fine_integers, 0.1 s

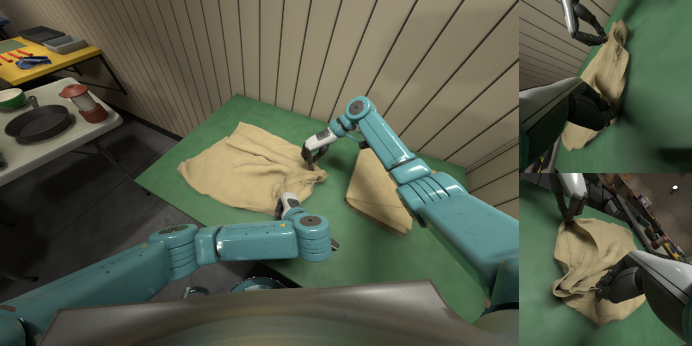R 538 -222 53, -1 0 -100, 0 100 0, 0, tips 15 38 125, 22 49 125, 5 48 126. L 355 -84 25, 13 29 -95, -99 12 -9, 0, tips 24 -46 120, 22 -57 127, 5 -37 120. Base. Head -4 54. Camera 141 -5 551, 58 -4 -81, -7 -100 0
53824,-22178,5322,-16,-31337,33,0,1468,3772,12506,2177,4918,12533,522,4769,12560,35535,-8436,2540,-18957,21172,1956,0,2410,-4556,12030,2188,-5660,12737,490,-3693,11986,0,0,0,-672,9504

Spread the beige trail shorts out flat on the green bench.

54004,-22491,6022,-426,-31334,32,43,1978,7242,10766,1815,2638,11290,492,3608,11894,35540,-8427,2529,-18963,21167,1961,2,1882,-6508,11003,1794,-2524,11309,490,-3691,11988,17,20,0,-672,9504
